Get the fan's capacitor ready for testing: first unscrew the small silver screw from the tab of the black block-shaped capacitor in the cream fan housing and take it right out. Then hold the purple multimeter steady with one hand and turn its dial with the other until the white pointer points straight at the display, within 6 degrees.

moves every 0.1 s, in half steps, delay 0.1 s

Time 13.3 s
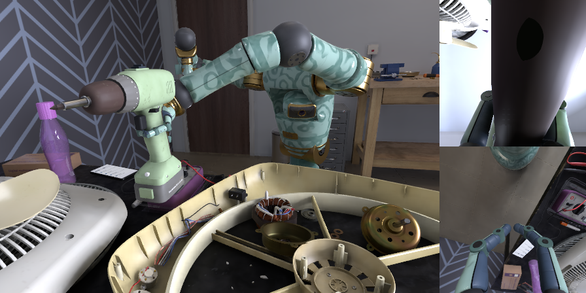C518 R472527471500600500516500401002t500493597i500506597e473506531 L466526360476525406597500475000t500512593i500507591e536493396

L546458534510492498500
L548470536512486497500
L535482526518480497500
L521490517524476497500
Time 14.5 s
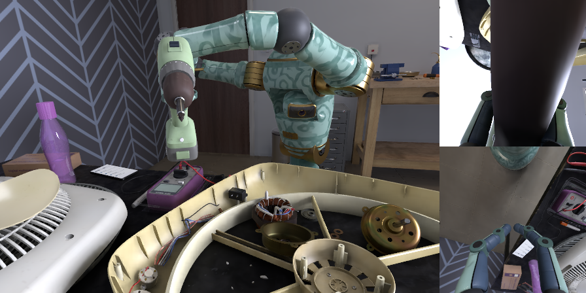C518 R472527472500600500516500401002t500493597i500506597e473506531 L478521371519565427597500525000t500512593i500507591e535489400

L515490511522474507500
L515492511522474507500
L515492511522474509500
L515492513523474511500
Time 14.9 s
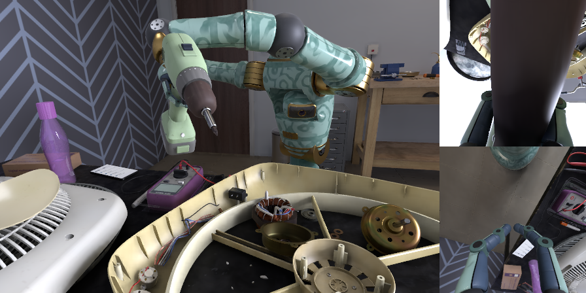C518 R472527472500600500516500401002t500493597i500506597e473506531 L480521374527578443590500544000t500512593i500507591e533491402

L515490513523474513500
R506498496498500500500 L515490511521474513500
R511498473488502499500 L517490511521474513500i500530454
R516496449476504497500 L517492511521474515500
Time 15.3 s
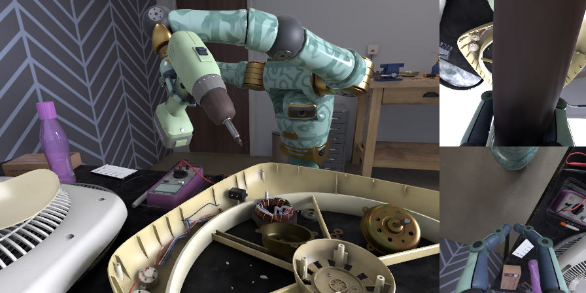C518 R473527469501600496515496401002t500493597i500506597e473506530 L482520376529588462579500561000t500512593i500507591e533492401

R519494435468504495500e491494476 L517492511519474515500
R521494429466504496500e491492474 L517492513517474517500
R523496429466506498500 L517490513517474517500
R523496429466506498500 L519490513517474517500e525494477
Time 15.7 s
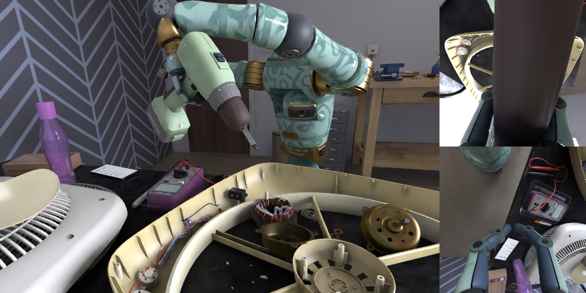C518 R477526453503596471511471405002t500493597i500506597e471504526 L485520379524595479565500576000t500512593i500507591e537491396

R523496429464504496500 L517492513515474519500e531494473
R523496427464504496500 L517492511515474521500e531494473
R521496427466506498500 L517492511513476521500
R521496429466506498500 L517490511513474521500
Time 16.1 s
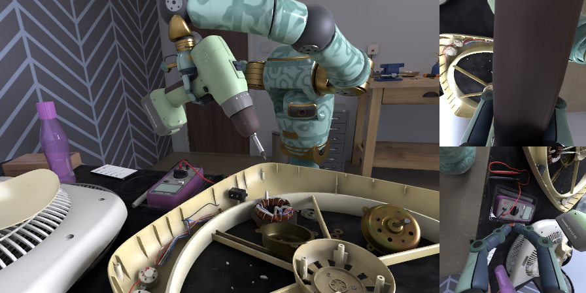C518 R481525437504585447507447416002t500493597i500506597e468506520 L487521381512599492549501587000t500512593i500507591e545489389

R523496429464504498500 L515492513513474521500
R523496429464504498500 L515494513511474522500
R523496429464506500500 L515494513509474522500
R525498431466506500500 L515494511507474524500
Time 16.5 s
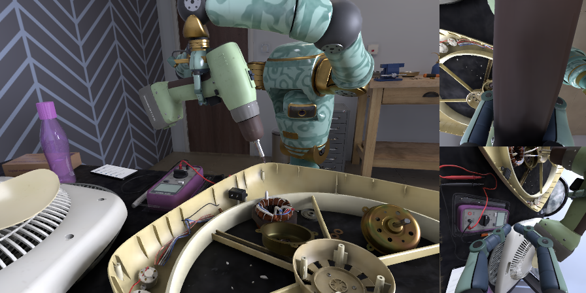C518 R485525420503567426503426433002t500493597i500506597e466509511 L490521384496600501531500595000t500512593i500507591e554490382

R533498434466504500500 L515494511505474524500t500474482i500530453
R541498440466504500500 L515496511505474524500
R546500450468504501500e498524448 L512498509505474524500
R548500462470504501500 L510502508503476524500
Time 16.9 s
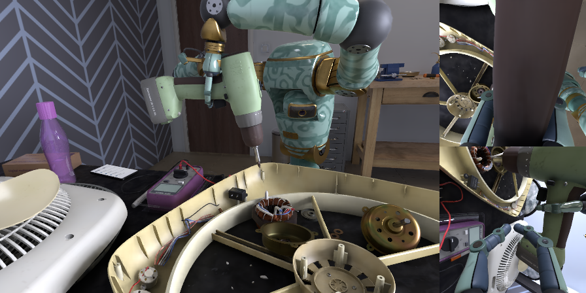C518 R493524406501547412501412453002t500493597i500506597e465513500 L491523386478598502511500599000t500512593i500507591e563491377

R541498474476504499500 L508510506501482518500
R531498483482504499500 L506516504501488512500
R518498491490502500500 L502508504500494506500
hold
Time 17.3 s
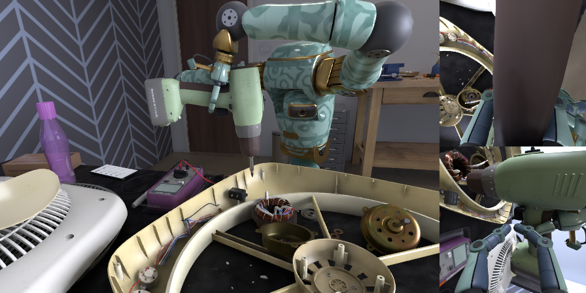C518 R500524401499534406499406466002t500493597i500506597e466520493 L492527386469595500501500600000t500512593i500507591e568493375

hold
hold
hold
hold
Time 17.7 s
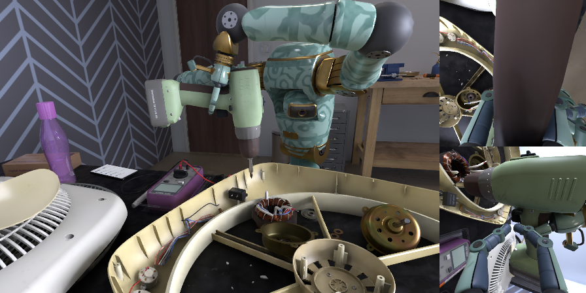C518 R500524402499534406499406466002t500493597i500506597e466520493 L492527386469595500501500600000t500512593i500507591e568493375

R500500502
R498500504
hold
hold
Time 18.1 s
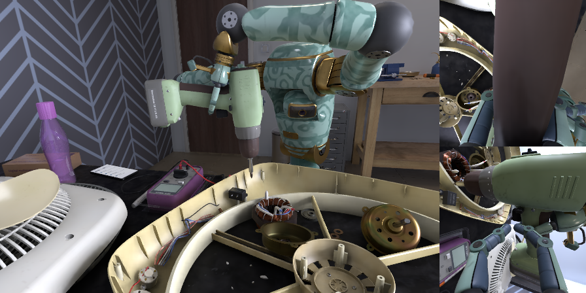C518 R500524402499534406499406466002t500493597i500506597e466520494 L492527386469595500501500600000t500512593i500507591e568493375

L502490502i500530452
hold
R506498496
R511498485
R513498479
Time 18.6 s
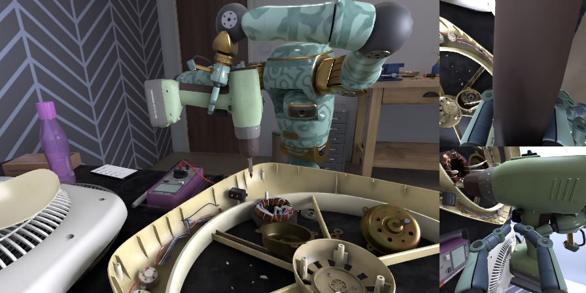C518 R501524400499534406499406466002t500493597i500506597e466520492 L492527386469595500501500600000t500512593i500507591e567493375

R511498481
R507498486
R504498490
R504498490i500501500
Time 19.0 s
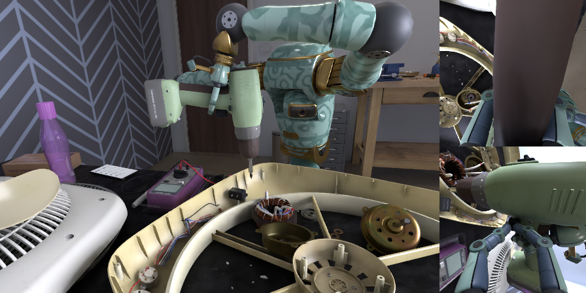C518 R502524396499534406499406466000t500493597i500504596e467520487 L492527386469595500501500600000t500512593i500507591e567493375

R502498490
R502498490i500504502
R501498488i500506503 Lt500474483i500530451
R501500488i500507503
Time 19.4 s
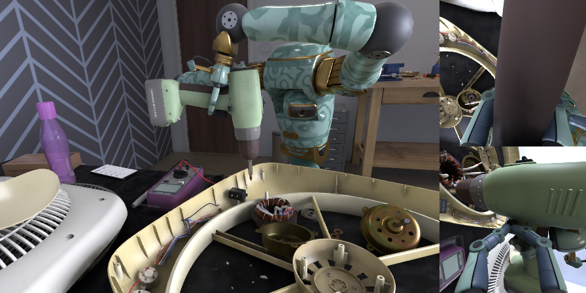C518 R502524394499534406499406466000t500493597i500502595e467520485 L492527386469595500501500600000t500512593i500506591e568493375

R499500488i500508503
R499498488i500509504
R501498488i500510505
R502498490i500512506 Lt500474480i500532456
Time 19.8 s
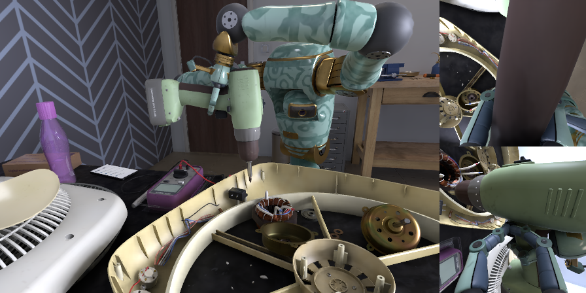C518 R502524392499534406499406466000t500492597i500500593e467520483 L492527386469595500502500600000t500511593i500505591e568493375

R500500492i500514506
Ri500516506
Ri500517507
Ri500519507
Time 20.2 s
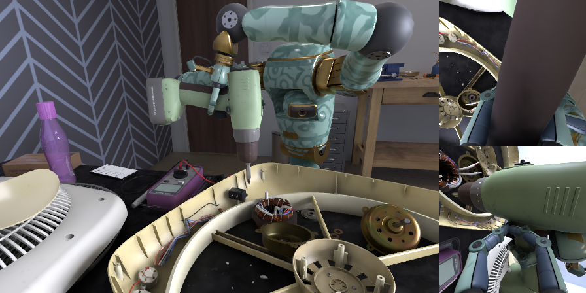C518 R502524391499534406499406466000t500492597i500500593e468520483 L492527386469595500502500600000t500510593i500505592e568493374

R499498512504500500500i500520507
R500498536508498502500i500521507
R500512552512496501500i500520506
R502538556518496501500e492496542 Li500532454
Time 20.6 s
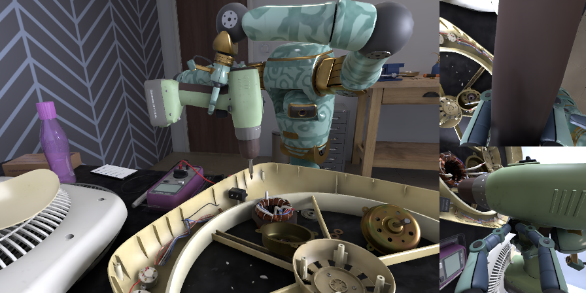C518 R502525398500539408501408461013t500493597i500517600e466518488 L492527386469595500502500600000t500511593i500506592e567493375

R504560544520496501500i500495499e494508534 L498494506500498504500i500532455
R505576524518494501500i500487497e499524516 L494502508504498508500t500474479
R506584510518494499500i500486496e502530502 L494508506504498508500
R506584506520496499500 L498510504504498508500
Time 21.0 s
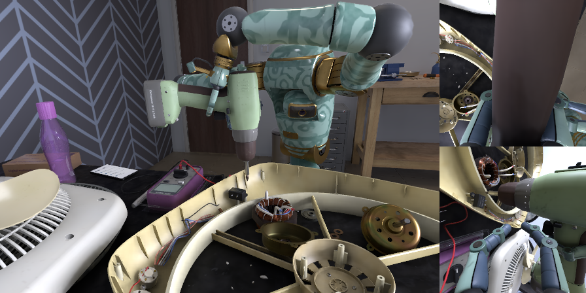C518 R503542404504552415503415448007t500493597i500510599e466522492 L490529387465594502500498600000t500511593i500506592e568495374

R504576506518496501500 L502504504
R504562504514496501500 L504496502
R504542504510498500500 L504492502500500502500
R502518502504498500500
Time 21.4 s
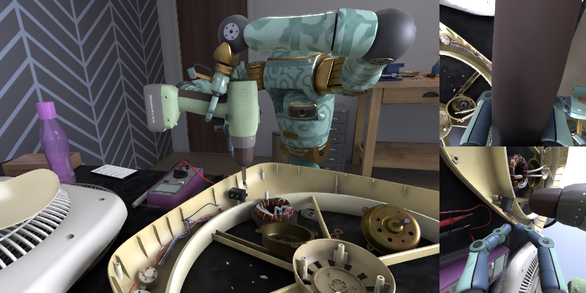C518 R504556404506561421504421439003t500493597i500507597e467527491 L490531387463593503500497600000t500511593i500506592e568496373

hold
L502490504
hold
hold
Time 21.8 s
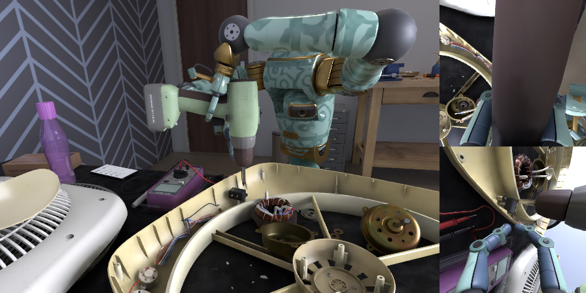C518 R503556404506562422505421438003t500493597i500507597e467528491 L490531387462593503500497600000t500511593i500506592e568496373

hold
R502496502
hold
hold
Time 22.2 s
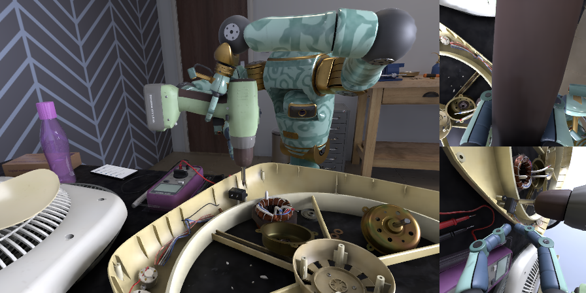C518 R503556404506562422505421438003t500493597i500507597e467527491 L490531387462593503500497600000t500511593i500506592e568496373

hold
R502498502503506486500
R500498500505512472500 L504492502
R498498500505512468500
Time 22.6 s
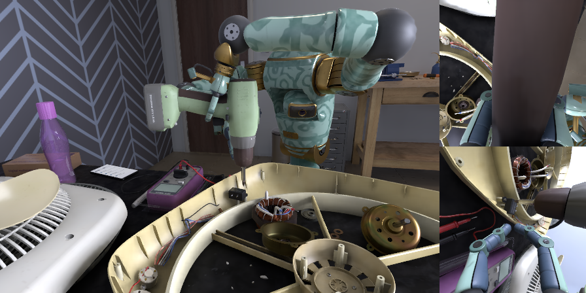C518 R503556404509563423494423437003t500493597i500507597e467528491 L490531387462593503500497600000t500511593i500506592e568496373

R498498500507512468500 L502492502
R498500500507512468500 L502492502
R498498500505512468500
R498498500507514468500
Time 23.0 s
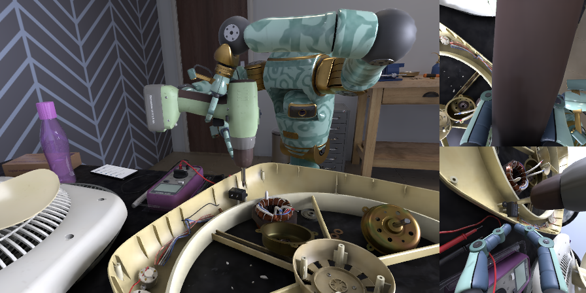C518 R503556404518563424469430435003t500493597i500507597e467530493 L490531387462593503500497600000t500511593i500506592e568496373

R500498500507514468500e500500500
R500500500506512466500 L504492502
R500500500504512466500
R498500498505512468500 L502492504
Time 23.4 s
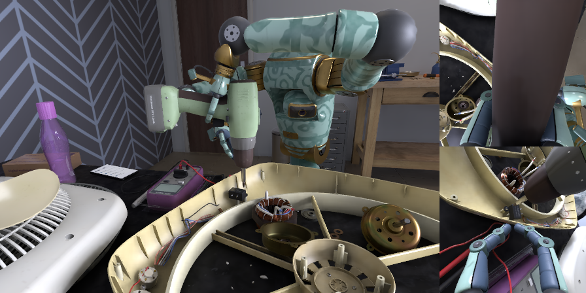C518 R502556403526561425446445436003t500493597i500507597e467531494 L490532387462593503500497600000t500511593i500506592e569496373

R498498500507512468500 L502492504
R500498500507514468500
R500500500507514468500 L504492502
R500498500507512468500
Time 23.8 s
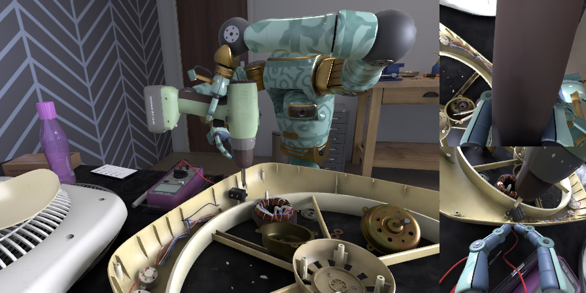C518 R502557402534557425428464440003t500493597i500507597e468533495 L490532387462593503500497600000t500511593i500506592e568496373

R498498500507512468500 L502492502
R500500500505512468500 L502492502
R500500500505512468500
R500500500507512468500 L504492502
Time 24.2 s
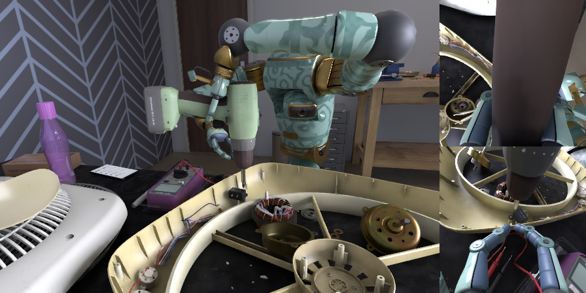C518 R501557402540551424417486446003t500493597i500507597e468536496 L490532387463593503500497600000t500511593i500506592e568497373

R500498500507512470500
R500498500503508482500
hold
hold
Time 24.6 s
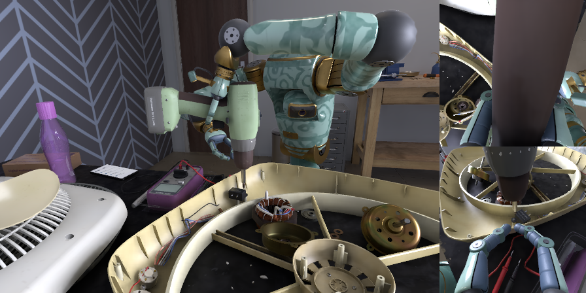C518 R501557402543547423413500451003t500493597i500507597e469538497 L490532387462593503500497600000t500511593i500506592e568497373

R504498504500500500500
hold
R502498502 L504494502
L504500502502498498500
L504502502
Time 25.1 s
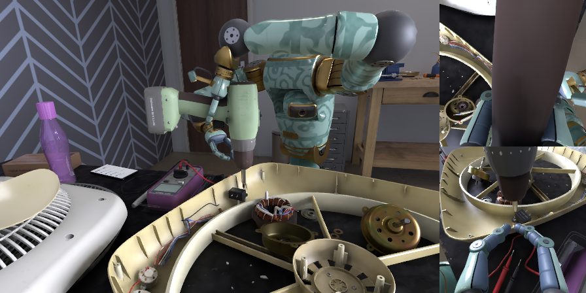C518 R501557402543547423413500451003t500493597i500507597e469538497 L490533387463593503500497600000t500511593i500506592e568497373

L502502502502498498500
L504500500502498500500
L504496502502498500500
hold
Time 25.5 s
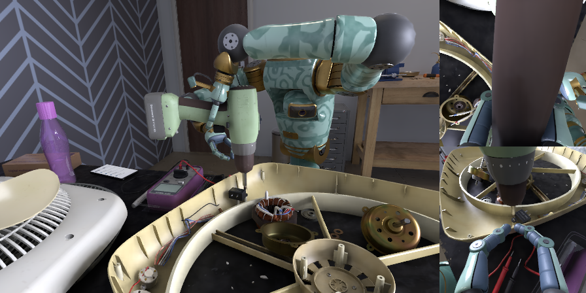C518 R501557402543547423413500451003t500493597i500507597e469538497 L490535387464593504498495600000t500511593i500506592e568498373

hold
hold
L502492500
L502494500
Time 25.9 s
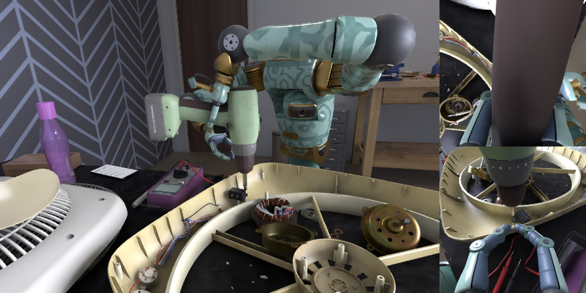C518 R501557402543547423413500451003t500493597i500507597e469538497 L490535387464593504498495600000t500511593i500506592e568498373

hold
hold
hold
L502490502
hold
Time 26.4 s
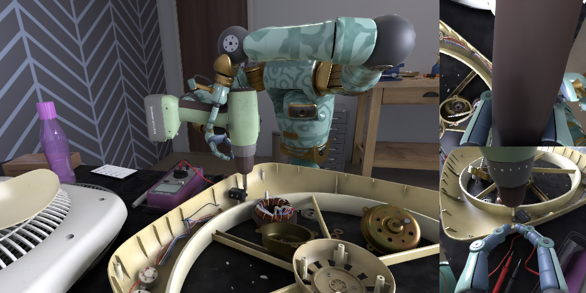C518 R501557402543547423413500451003t500493597i500507597e469538497 L490536387464593504498495600000t500511593i500506592e568498373

hold
L504492502
L504494502i500532456
L504496502
L502498502
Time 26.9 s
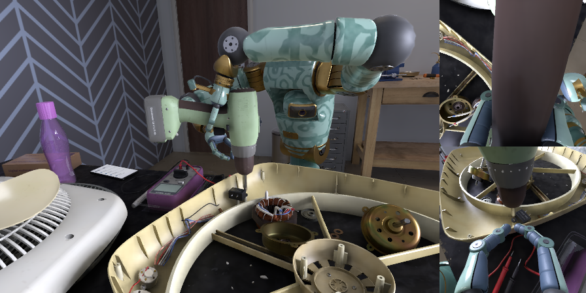C518 R501557402543547423413500451003t500493597i500507597e469538497 L490536387464593504498495600000t500510593i500506592e568498373

L502498502
L504500502
L504502502
hold
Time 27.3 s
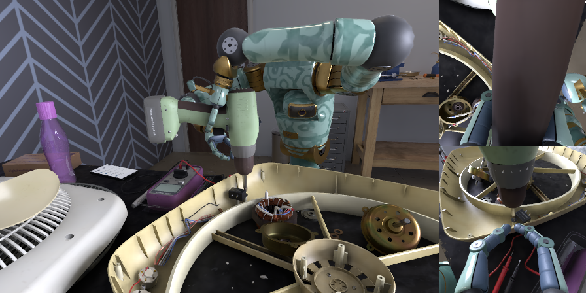C518 R501557402543547423413500451003t500493597i500507597e469538497 L490537387464593504498495600000t500510593i500506592e568499373

hold
hold
R493484484490502494500
R483468469477506489500 L506504500
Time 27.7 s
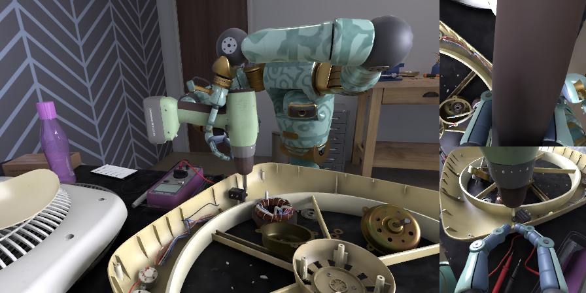C518 R500555400544544422413500451003t500493597i500507597e469538496 L490537387465593504498495600000t500510593i500506592e567499373

R476460461473508487500
R480460461473506487500 L506506502
R488462464475506489500 L506508502
R497464472480506491500e507512478 L506510500
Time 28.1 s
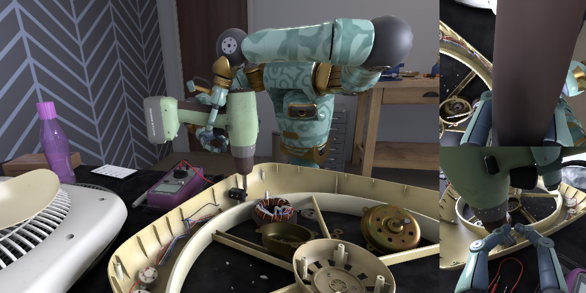C518 R495547392543524413410500456003t500493597i500507597e471543492 L490537387465594504498495600000t500510593i500506592e567499373

R503468482484504493500e505506484
R506472490488504495500 L506512500t500474478
R506476496490502494500 L506514500
R504482500492502496500 L506514500
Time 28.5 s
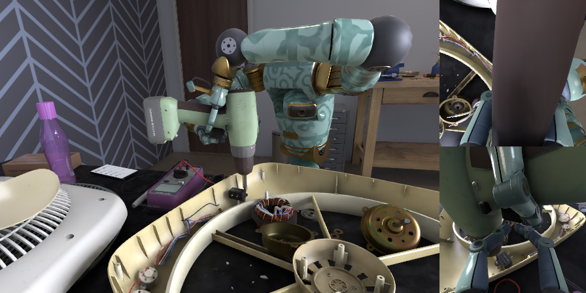C518 R496541389541512410409500458003t500493597i500507597e472544490 L490537387465594504498495600000t500510593i500506592e567499373

R504490502
L506514500t500474479
R504496500
Rt500501499 Lt500474480i500532454
hold
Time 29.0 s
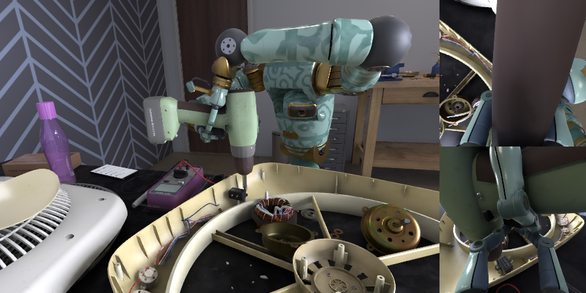C518 R496540389541510409409500459003t500493596i500507597e472544490 L490537387466594504498495600000t500510593i500506592e567499373

R504492500
R504488500i500499500
Ri500499499
Ri500498499
hold
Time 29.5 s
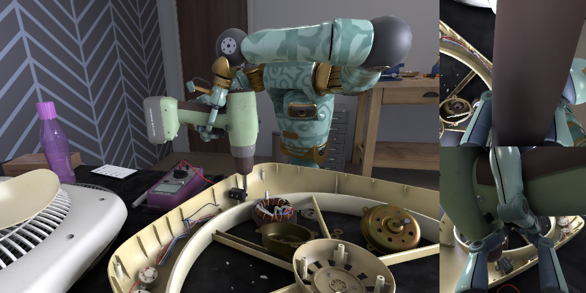C518 R496540389541511409409500459003t500493596i500507597e472543490 L490537387465594504498495600000t500510593i500506592e567499373

hold
hold
hold
hold
R502492502 L504516500
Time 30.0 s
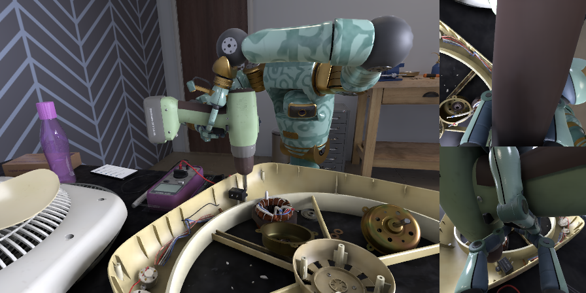C518 R496540389541511409409501459003t500493596i500507597e472544490 L490537387465594504498495600000t500510593i500506592e567499373

R502486502t500501500 L504512500
Ri500498500
hold
Rt500502500
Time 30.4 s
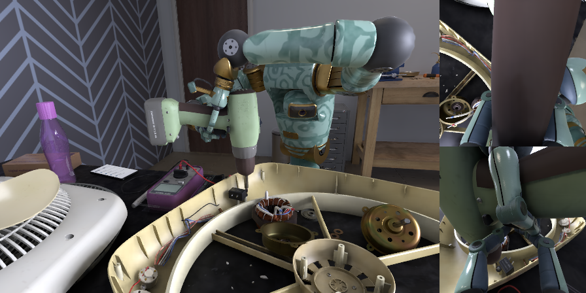C518 R496540389541510409409501459003t500493597i500507597e472544490 L490537387464593505498494600000t500511593i500506592e568499373

L502514502
hold
R500492502 L502512502
R500500502504500506500t500502499 L502506502
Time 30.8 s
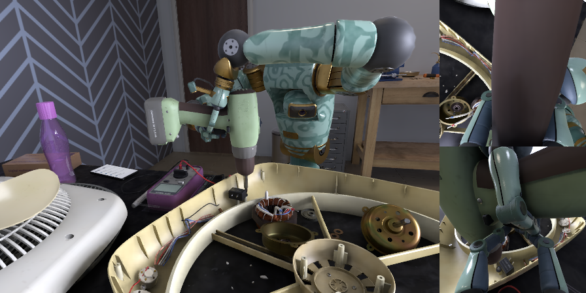C518 R496540389541510409409501459003t500493597i500507597e472544490 L490537387464593505498494600000t500511593i500506592e568499373

R502514506510500508500 L502500502
R507530514518500509500i500498499 L502494502
R513544525525500511500 L502488502
R520550539527500513500t500499500i500500499 L502484502t500473479
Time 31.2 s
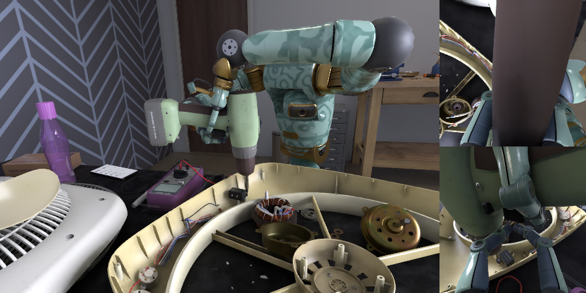C518 R497545391540523411409500459000t500495596i500505596e470540492 L490537387465594504498495600000t500511593i500506592e568499373

R524548547529500515500i500501500 L502480504
R522538543525500513500
R519530533520500509500i500501501
R515524525516500505500
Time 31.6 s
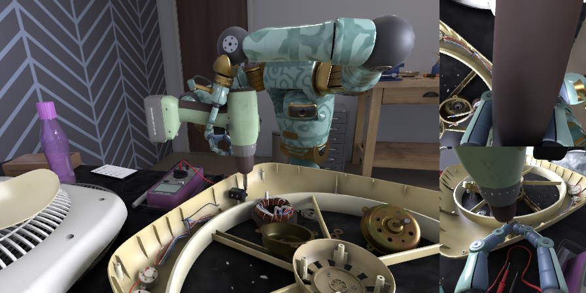C518 R501555400537543418409500459002t500493596i500506597e469537497 L490536387464593504498495600000t500511593i500506592e568499373

R511516520510500504500 L504490500
R507508512
R504502506502500502500
hold
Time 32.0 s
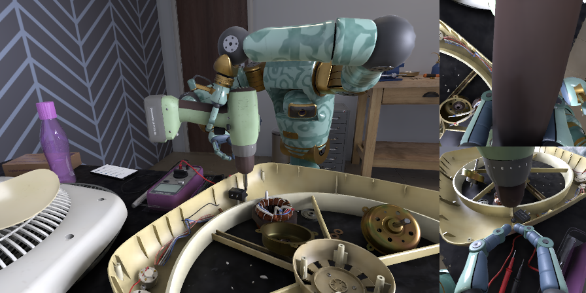C518 R502557402536547419409500459002t500493596i500506597e469537498 L490536387464593504498495600000t500511593i500506592e568499373

hold
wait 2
R504498502
R506498502
hold
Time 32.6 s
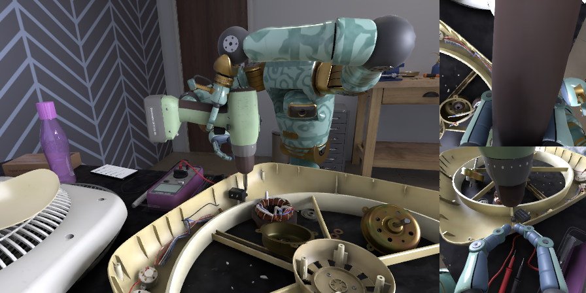C518 R502557402536547420409500459002t500493596i500506597e469537498 L490536387464593504498495600000t500511593i500506592e568499373

hold
hold
R518500505498512498500 L502488504
R534502506496524498500 L502486504
R540502508494528498500 L504486504498500502500
